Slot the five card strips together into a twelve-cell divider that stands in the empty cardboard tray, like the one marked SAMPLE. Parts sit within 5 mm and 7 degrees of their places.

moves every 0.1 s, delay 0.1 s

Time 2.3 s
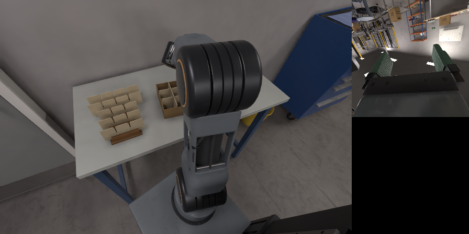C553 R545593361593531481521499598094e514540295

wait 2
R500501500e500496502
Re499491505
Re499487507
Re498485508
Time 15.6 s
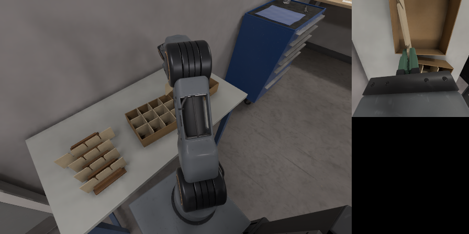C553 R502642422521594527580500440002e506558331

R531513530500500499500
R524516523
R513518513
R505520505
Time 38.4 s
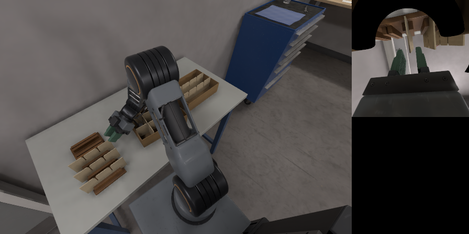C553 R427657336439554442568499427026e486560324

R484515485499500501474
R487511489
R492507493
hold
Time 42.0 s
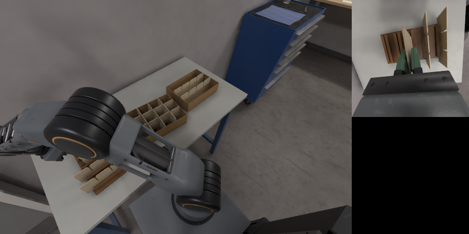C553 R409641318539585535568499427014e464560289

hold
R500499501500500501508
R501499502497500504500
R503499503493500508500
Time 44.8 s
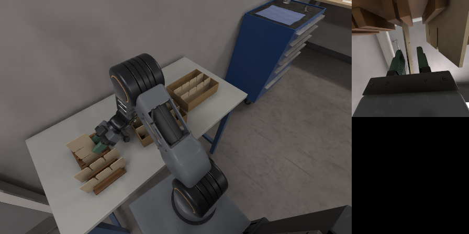C553 R415655323432537436568498427030e478564323

hold
R499500499500499500470
hold
R499501499
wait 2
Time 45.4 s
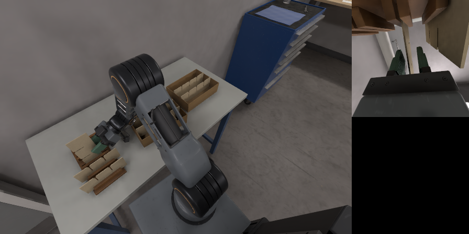C553 R414656323433537436569498427030e478564323

hold
hold
hold
hold
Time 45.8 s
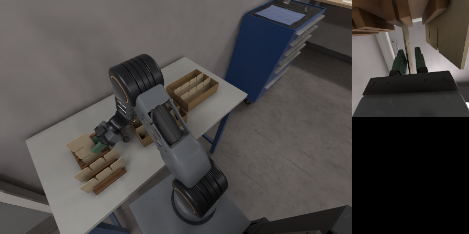C553 R414656323433537436569498427018e478564323

hold
hold
R500488500
R501476500501499499500
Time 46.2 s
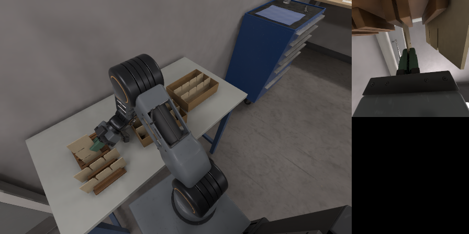C553 R414655323433537436569498427002e479563322

R506464504506499494500
R511459509511499489500
R515459514515500485500
R517464516516499484500
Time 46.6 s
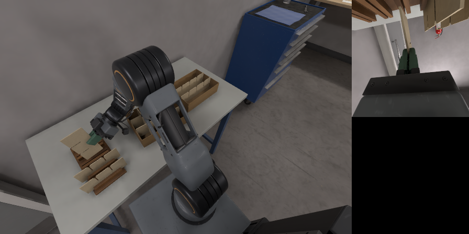C553 R417642325437548439569499428002e486554314

R522473522519496487500
R528482528522492491500
R533492533523490495500
R536498535524488497500
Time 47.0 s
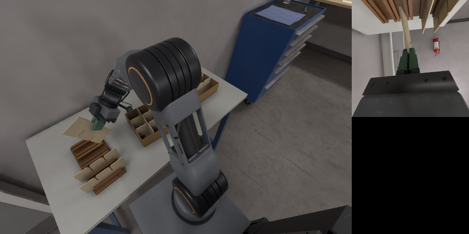C553 R426630334451573453573506432002e496545304

R539500538525487499500
R541501539525487501500
R544502542524488502500
R546502543524488503500
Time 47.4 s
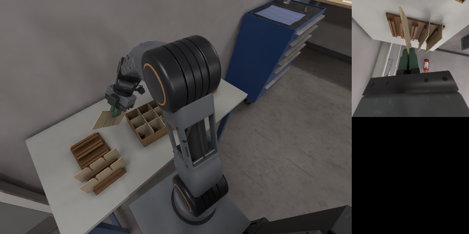C553 R441630350457586473584527452002e503543302

R548502544523487503500
R550502544521487502500
R552503544518487501500
R553504543517487501500
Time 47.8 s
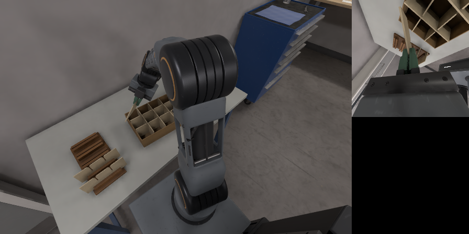C553 R463630371455589496588544482002e510543304

R552505541515486500500
R553505540514486498500
R554506540513485497500
R555507539513484495500
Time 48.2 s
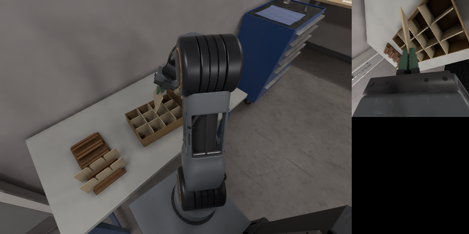C553 R482631386454589505589545506002e514545310

R556508538513483493500
R556509536513483491500
R557510535514482489500
R557510534514482487500
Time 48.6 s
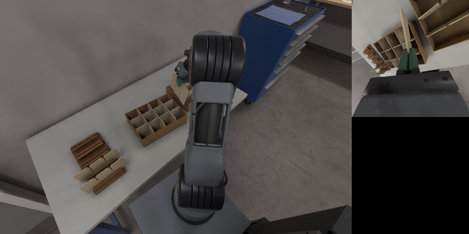C553 R505634402460591511587534535002e520550320

R553510532514482487500
R546509528513484489500
R534507521510488492500
R524505514507492494500
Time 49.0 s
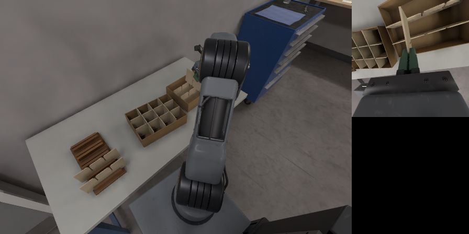C553 R527638416471593521579511561002e526556328

R514503508505495496500
R507502504503497498500
R503501502
hold
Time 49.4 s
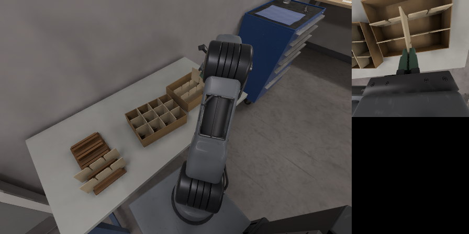C553 R534639420475593526573501568002e529559331

hold
hold
hold
R493502508
R485503516
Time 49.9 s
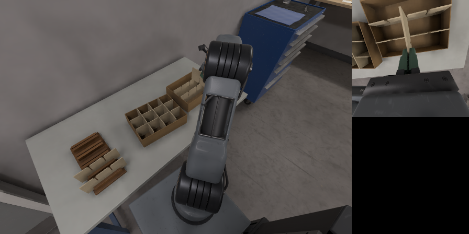C553 R534639421475593526573501568002e529559331

R476506525
R472507529
R477511524501501500500
R486513515
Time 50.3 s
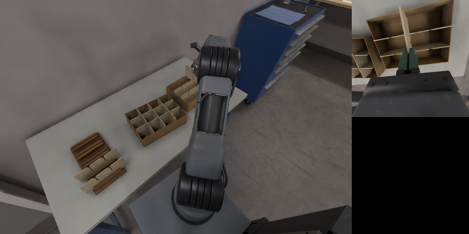C553 R524642431475593526573501568002e526565337

R494512506
R498509502
R500508500
R501507499
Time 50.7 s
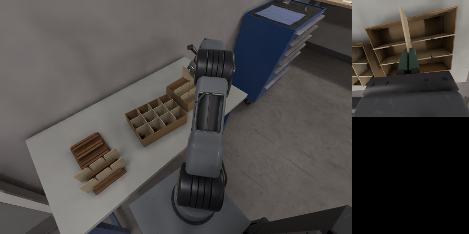C553 R521647433475593527574501567002e524569341

R501507499
R500506500
hold
R500501500
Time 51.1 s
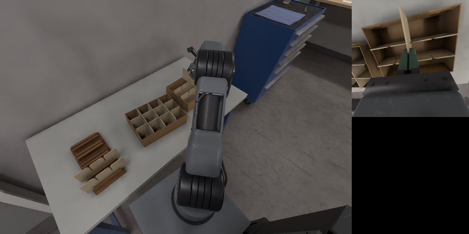C553 R521649433475593527574501567002e525569342

hold
hold
R500506500
R500512500
R500515500
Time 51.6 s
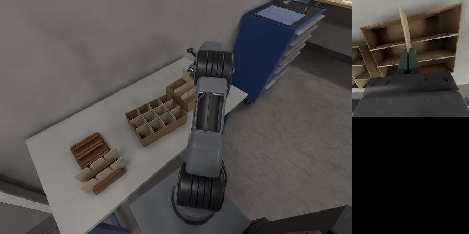C553 R522651433475593527574501567002e525570342

R500515500
R500515500
R500517500
R500519500
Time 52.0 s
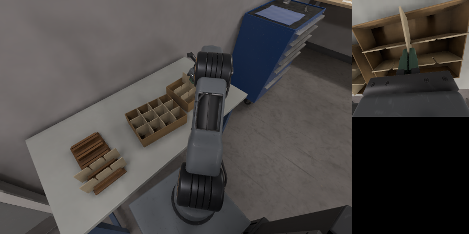C553 R522658433475593527574501567002e525573344

R500520499
R500516499
R500509500
R500504500
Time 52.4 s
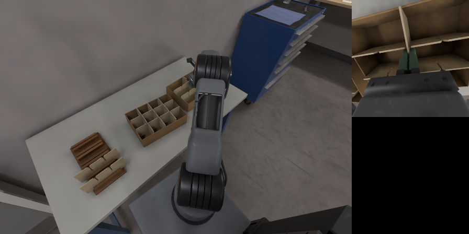C553 R522665433475593527574501567002e525575346

hold
hold
R500500500
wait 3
R500500500500500500515
hold
hold
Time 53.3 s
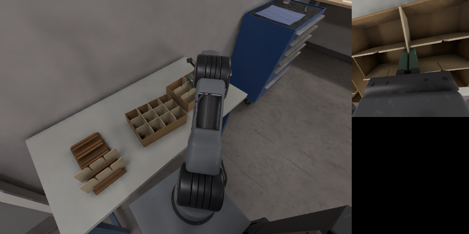C553 R522665433475593527574501567002e525575346

hold
hold
hold
hold
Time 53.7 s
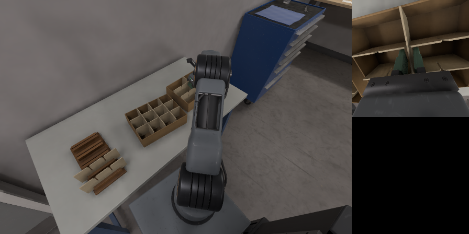C553 R522665433475593527574501567017e525575346

hold
R500490500500500500509
R500480500
R499472498499501501500
R496471494497502502500
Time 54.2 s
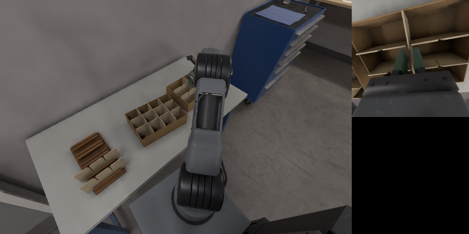C553 R521658433474593527574501567018e525572344

R487476485494506505500
R478483475491510509500
R471489467488514512500
R467492462486516514500
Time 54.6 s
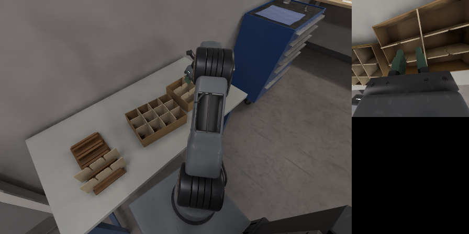C553 R514650423467593519582517555026e523564338

R462493457485517516500
R460493454485517516500
R458493452486517514500
R457494450485517511500
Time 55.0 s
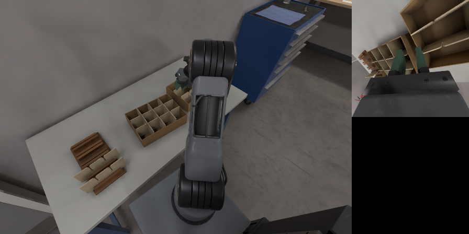C553 R500647407454588511586541531026e520558331

R456495449485516508500
R457496448484514506500
R458497448483513503500
R458498448482512501500
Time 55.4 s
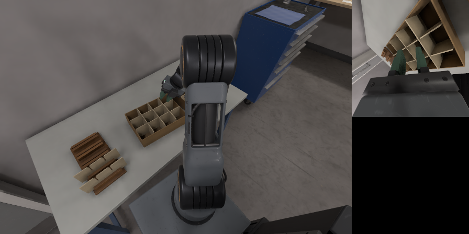C553 R482645385447585504585553501026e515549319

R458499447479511499500
R459500447477510498500
R462500450475509498500
R465500453474509497500
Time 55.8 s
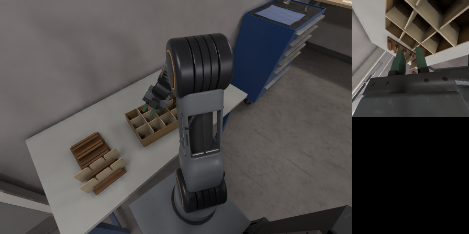C553 R466644363449585487584546472026e509545309

R468500457473508497500
R470501460473508498500
R473501464474508499500
R474500466474509500500
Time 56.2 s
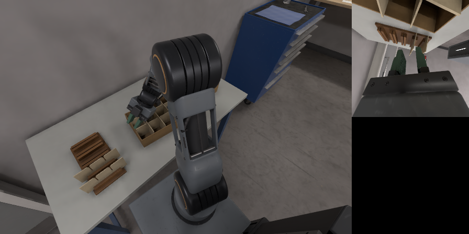C553 R453644345450578462581527448026e504545308

R475502468475509502500
R476506470476509503500
R478515475480508502500
R481524479484507502500
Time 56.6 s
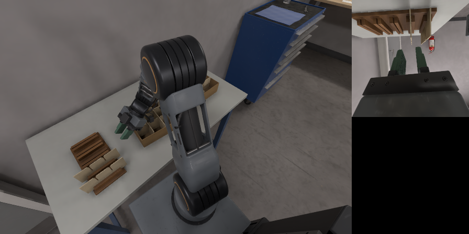C553 R443646332443561445573506432026e499548312

R487526486491505502500
R492522492496503501500
R496515496
R498509498
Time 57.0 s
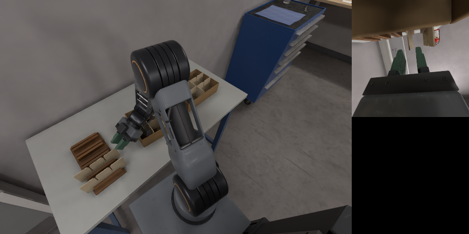C553 R438656326439553442569499427026e491555320

R500504500
hold
hold
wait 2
R494504495
